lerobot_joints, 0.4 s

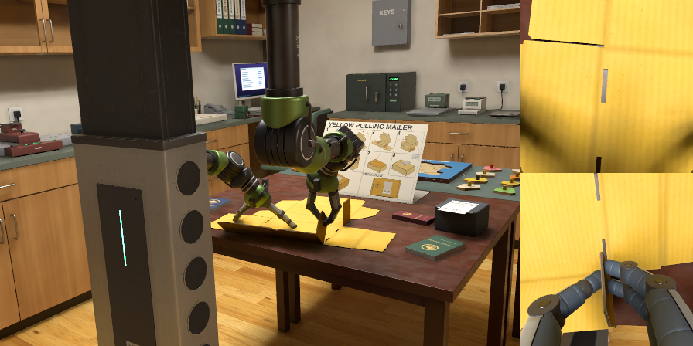R joints -4 -8 94 40 -82 83, 424 -128 70, 13 1 -99, 7 -100 0, 0, tips 0 -8 144, 12 5 147, -12 6 146. L joints -9 -5 77 45 -49 70, 487 115 1, 41 6 -91, 8 -100 -2, 126, tips 0 102 127, 12 -103 128, -12 -102 128. Torso joints 764. Base. Camera -773 -715 501, 81 54 -21, 55 -84 -4
{"right_j1.pos": -3.8, "right_j2.pos": -8.1, "right_j3.pos": 94.4, "right_j4.pos": 40.4, "right_j5.pos": -81.8, "right_j6.pos": 82.7, "right_grip.pos": 0, "right_thumb_x.pos": 0.0, "right_thumb_y.pos": -8.3, "right_thumb_z.pos": 144.2, "right_index_x.pos": 11.5, "right_index_y.pos": 4.9, "right_index_z.pos": 146.8, "right_middle_x.pos": -11.5, "right_middle_y.pos": 5.8, "right_middle_z.pos": 145.5, "left_j1.pos": -8.7, "left_j2.pos": -5.2, "left_j3.pos": 76.5, "left_j4.pos": 45.3, "left_j5.pos": -48.9, "left_j6.pos": 70.2, "left_grip.pos": 100, "left_thumb_x.pos": 0.0, "left_thumb_y.pos": 102.4, "left_thumb_z.pos": 127.1, "left_index_x.pos": 11.5, "left_index_y.pos": -102.7, "left_index_z.pos": 128.4, "left_middle_x.pos": -11.5, "left_middle_y.pos": -102.3, "left_middle_z.pos": 128.4, "t1.pos": 764.4, "forward.pos": 0.0, "left.pos": 0.0, "turn_left.pos": 0.0}

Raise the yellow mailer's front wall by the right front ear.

{"right_j1.pos": -3.6, "right_j2.pos": -1.2, "right_j3.pos": 82.9, "right_j4.pos": 40.8, "right_j5.pos": -80.2, "right_j6.pos": 81.7, "right_grip.pos": 0, "right_thumb_x.pos": 0.0, "right_thumb_y.pos": 15.6, "right_thumb_z.pos": 129.7, "right_index_x.pos": 11.5, "right_index_y.pos": -15.9, "right_index_z.pos": 135.2, "right_middle_x.pos": -11.5, "right_middle_y.pos": -15.8, "right_middle_z.pos": 135.2, "left_j1.pos": -8.6, "left_j2.pos": -4.8, "left_j3.pos": 74.2, "left_j4.pos": 46.0, "left_j5.pos": -48.5, "left_j6.pos": 67.9, "left_grip.pos": 100, "left_thumb_x.pos": 0.0, "left_thumb_y.pos": 91.4, "left_thumb_z.pos": 135.3, "left_index_x.pos": 11.5, "left_index_y.pos": -101.8, "left_index_z.pos": 128.6, "left_middle_x.pos": -11.5, "left_middle_y.pos": -82.6, "left_middle_z.pos": 141.2, "t1.pos": 762.7, "forward.pos": 0.1, "left.pos": -0.1, "turn_left.pos": 0.0}
